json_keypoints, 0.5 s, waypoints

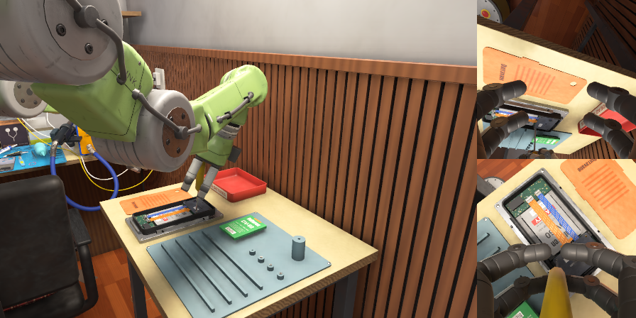R 497 121 894, -30 31 -90, 72 70 0, 8, tips 18 -12 131, 18 12 130, -18 12 130, -18 -12 131. L 505 324 896, 9 -41 -91, 98 22 0, 60, tips 18 38 139, 18 -38 139, -18 -38 138, -18 38 138. Base. Camera 116 -478 1218, 61 72 -34, 76 -65 0
{"right": {"points": [533.1, 83.3, 1001.6, 486.6, 111.0, 893.6, 506.8, 130.6, 893.6], "thumb": [18.5, -12.1, 131.0], "index": [18.4, 12.0, 130.5], "middle": [-18.4, 12.1, 130.4], "ring": [-18.4, -12.4, 130.7]}, "left": {"points": [494.0, 373.3, 1004.6, 544.0, 332.4, 896.0, 466.1, 315.2, 895.8], "thumb": [18.4, 37.7, 138.8], "index": [18.4, -38.0, 138.5], "middle": [-18.4, -38.0, 138.4], "ring": [-18.4, 38.0, 138.4]}, "base": [0.0, 0.0, 0.000]}

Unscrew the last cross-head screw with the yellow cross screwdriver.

{"right": {"points": [533.0, 84.2, 999.2, 483.8, 109.1, 891.2, 509.3, 133.7, 891.0], "thumb": [18.5, -18.1, 131.0], "index": [18.4, 18.0, 130.5], "middle": [-18.4, 18.1, 130.4], "ring": [-18.4, -17.4, 130.7]}, "left": {"points": [494.1, 373.5, 1004.5, 544.1, 332.5, 895.8, 466.3, 315.3, 895.7], "thumb": [18.4, 37.7, 138.9], "index": [18.4, -37.9, 138.6], "middle": [-18.4, -37.9, 138.5], "ring": [-18.4, 38.0, 138.5]}, "base": [0.1, 0.0, 0.000]}
